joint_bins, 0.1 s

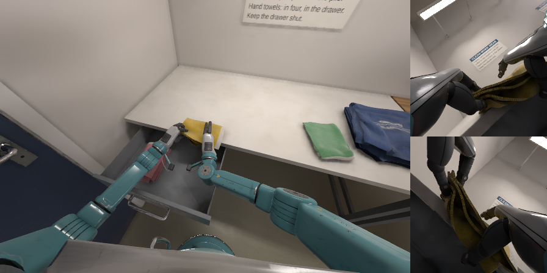R joints 44 -1 -80 60 -61 -64 110, 594 35 811, 79 2 -61, 61 1 79, 96, tips 15 0 125, 22 116 120, 4 123 122. L joints 17 24 -26 86 -8 9 33, 587 146 850, 74 -37 -57, -50 26 -82, 5, tips 14 -35 124, 22 -54 127, 2 -55 127. Torso joints 299. Base. Head 5 50. Camera 148 7 1350, 64 6 -77, 9 -100 0

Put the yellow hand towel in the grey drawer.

127 129 128 130 128 127 127 255 128 128 128 128 128 128 128 128 128 128 128 128 128 128 128 128 1 128 128 128 128 128 128 128 128 128 128 128 128 128 128 128
